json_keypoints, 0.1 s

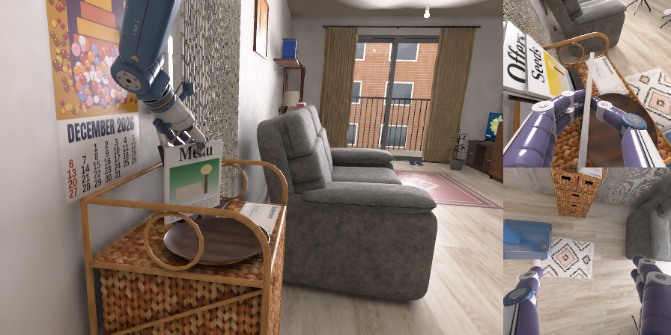R 545 -236 1363, 22 34 -91, 97 5 25, 126, tips 0 -75 146, 12 74 147, -12 74 147. L 568 668 1008, 67 -21 -71, -38 -92 -10, 1, tips 0 11 145, 12 -7 145, -12 -8 146. Camera -159 420 1139, 96 16 -22, 17 -99 3
{"right": {"points": [517.7, -276.5, 1472.7, 474.1, -239.4, 1344.4, 615.2, -232.8, 1381.5], "thumb": [0.0, -74.9, 145.6], "index": [11.5, 73.6, 146.7], "middle": [-11.5, 73.6, 146.7]}, "left": {"points": [486.9, 692.6, 1093.5, 563.9, 658.0, 1007.5, 572.0, 677.3, 1009.5], "thumb": [0.0, 10.6, 145.1], "index": [11.5, -7.5, 145.4], "middle": [-11.5, -7.5, 145.7]}}

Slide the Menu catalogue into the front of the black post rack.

{"right": {"points": [517.0, -277.0, 1475.3, 474.3, -239.8, 1346.7, 615.2, -233.2, 1384.8]}, "left": {"points": [531.0, 669.8, 1092.0, 612.8, 650.2, 1005.9, 617.7, 669.5, 1008.5], "thumb": [0.0, -13.5, 131.4], "index": [11.5, 9.0, 137.5], "middle": [-11.5, 10.6, 136.5]}}
